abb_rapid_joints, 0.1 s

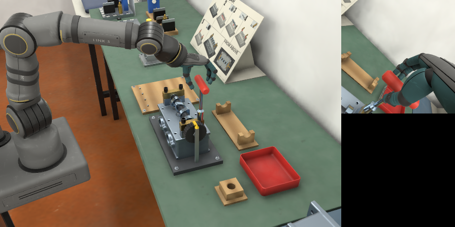R joints 71 7 43 94 19 37 -31, 514 -201 252, 19 0 -98, 97 -17 19, 40, tips 12 12 105, 20 65 106, 5 64 105. Torso joints 515. Base. Camera 54 -957 784, 35 73 -59, 89 -46 -4
MoveAbsJ [71.5,7.1,43.0,94.3,19.5,37.1,-31.3], vmax, fine, tool0;
g_MoveTo 39.6;
Set_thumb [12.0,12.4,104.9];
Set_index [20.3,65.3,105.7];
Set_middle [5.0,63.9,105.5];
Set_torso [514.9];
Set_base [0.0,0.0,0.0];

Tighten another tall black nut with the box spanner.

MoveAbsJ [64.0,9.9,38.6,89.3,1.3,42.7,-10.7], vmax, fine, tool0;
g_MoveTo 37.7;
Set_thumb [12.7,14.2,104.6];
Set_index [20.2,64.8,105.3];
Set_middle [5.0,64.3,105.6];
Set_base [-0.1,0.0,0.0];
